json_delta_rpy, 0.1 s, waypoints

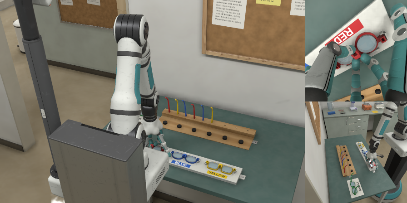R 396 89 36, 2 2 -100, 100 0 2, 17, tips 0 -16 146, 90 -30 145, 10 14 147, -10 14 147, -100 -32 140. Base. Camera -775 -559 1146, 74 40 -55, 44 -89 -5

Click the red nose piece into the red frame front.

{"arm": {"position": {"x": 0.0, "y": 0.0, "z": 0.1}, "grip": 0.13, "thumb": {"thumb_x": 0.0, "thumb_y": -1.6, "thumb_z": -0.7}, "index": {"index_x": 0.2, "index_y": -0.1, "index_z": 0.1}, "middle": {"middle_x": 0.6, "middle_y": 2.2, "middle_z": -0.6}, "ring": {"ring_x": -1.7, "ring_y": 2.1, "ring_z": -0.7}, "little": {"little_x": 0.2, "little_y": 0.1, "little_z": 0.5}}, "base": {"forward": 0.4, "left": 0.2, "turn_left": 0.0}}
